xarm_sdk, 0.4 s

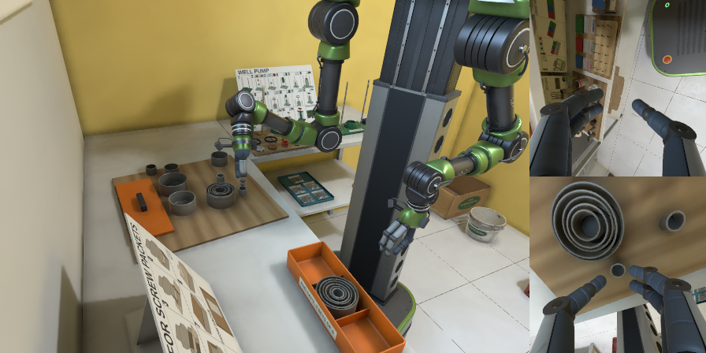R 386 -287 878, 0 0 -100, -59 -81 0, 31, tips 0 -25 145, 12 23 147, -12 23 147. L 218 183 779, 44 -12 -89, -86 22 -46, 40, tips 0 29 145, 12 -28 147, -12 -28 147. Base. Camera 1026 439 1450, -62 -60 -51, -71 70 4
right.set_servo_cartesian([385.9, -287.2, 877.7, -179.9, 0.1, -36.3])
right.set_gripper_position(208)
right.move_thumb(0.0, -24.6, 145.5)
right.move_index(11.5, 23.4, 146.6)
right.move_middle(-11.5, 23.3, 146.7)
left.set_servo_cartesian([217.6, 183.5, 778.7, -152.9, 0.0, -104.6])
left.set_gripper_position(267)
left.move_thumb(0.0, 28.7, 145.4)
left.move_index(11.5, -27.9, 146.8)
left.move_middle(-11.5, -27.9, 146.8)
base.move(0.0, 0.0, 0.0)

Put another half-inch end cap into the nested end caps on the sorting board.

right.set_servo_cartesian([386.4, -285.8, 876.4, -180.0, 0.1, -36.3])
right.set_gripper_position(209)
right.move_thumb(0.0, -24.5, 145.8)
right.move_index(11.5, 23.7, 146.7)
right.move_middle(-11.5, 23.6, 146.8)
left.set_servo_cartesian([217.7, 183.6, 778.6, -152.8, -0.1, -104.5])
left.set_gripper_position(265)
left.move_thumb(0.0, 28.9, 145.4)
left.move_index(11.5, -27.6, 146.9)
left.move_middle(-11.5, -27.6, 146.9)
base.move(0.1, -0.2, 0.0)
